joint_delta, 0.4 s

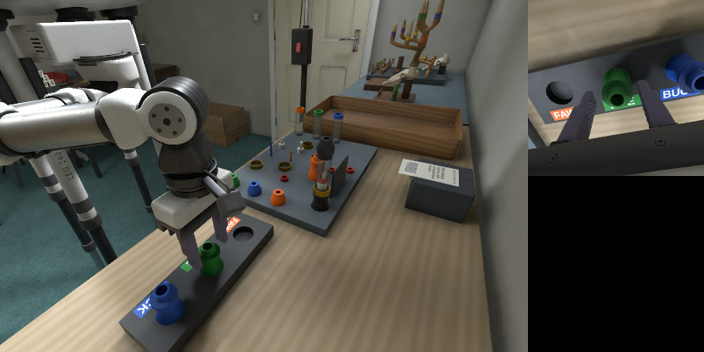R joints 71 96 -83 105 -83 95 -148, 704 -153 77, 1 0 -100, 4 -100 0, 52. Torso joints 541. Camera 947 -325 387, -50 68 -54, 82 57 -4

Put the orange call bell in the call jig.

R434542538501552526578500
